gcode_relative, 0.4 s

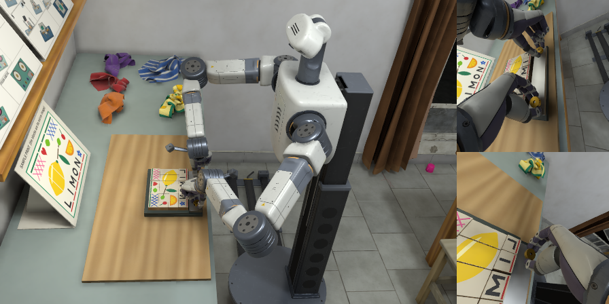R 393 -85 856, -1 0 -100, -17 -99 0, 21, tips 15 29 125, 24 65 125, 6 64 125, -10 40 66, -21 39 60. L 394 86 855, 0 0 -100, -46 89 0, 20, tips 15 -29 125, 24 -64 125, 7 -64 125, -10 -40 66, -22 -39 59. Base. Camera 471 1316 2029, -11 -79 -61, -99 8 7

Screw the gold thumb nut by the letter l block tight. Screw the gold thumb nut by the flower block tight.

T1 G91 G1 X-0.1 Y-0.2 Z0.4 A0.0 B-0.1 C-23.3 S1.8
T1 M100 (thumb) 3.4 29.7 -15.3
T1 M100 (index) -2.6 -15.9 -6.2
T1 M100 (middle) -1.0 -13.4 -6.8
T1 M100 (ring) 0.0 -0.1 -4.1
T1 M100 (little) 0.3 0.0 -3.1
T2 G91 G1 X0.2 Y0.3 Z0.1 A0.1 B0.0 C-23.7 S2.3
T2 M100 (thumb) 3.3 -23.7 -12.2
T2 M100 (index) -1.6 12.7 -4.4
T2 M100 (middle) -0.3 12.2 -5.2
T2 M100 (ring) 0.0 0.1 -4.8
T2 M100 (little) 0.9 -0.8 -2.7
